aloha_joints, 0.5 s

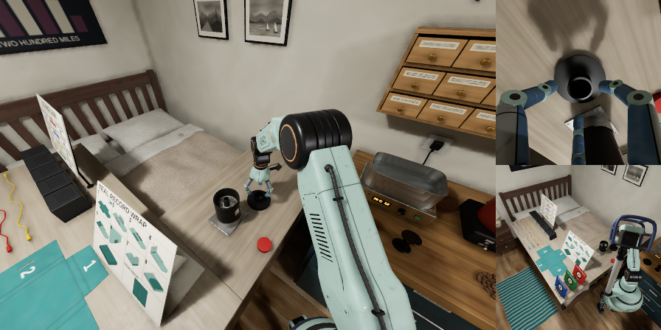R joints 6 39 86 2 49 -156, 548 -60 81, -1 1 -100, -86 52 2, 72, tips 0 -44 147, 38 22 147, -38 22 147. Torso joints 280. Base. Camera 51 181 719, 70 -26 -66, -35 -94 0
[0.109, 0.680, 1.497, 0.027, 0.849, -2.726, 0.50, 0.000, -0.044, 0.147, 0.038, 0.022, 0.147, -0.038, 0.022, 0.147, 0.280, 0.000, 0.000, 0.000]

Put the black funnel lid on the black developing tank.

[0.106, 0.703, 1.509, 0.015, 0.813, -2.717, 0.41, 0.000, -0.036, 0.146, 0.030, 0.017, 0.146, -0.030, 0.018, 0.146, 0.280, 0.000, 0.000, 0.000]
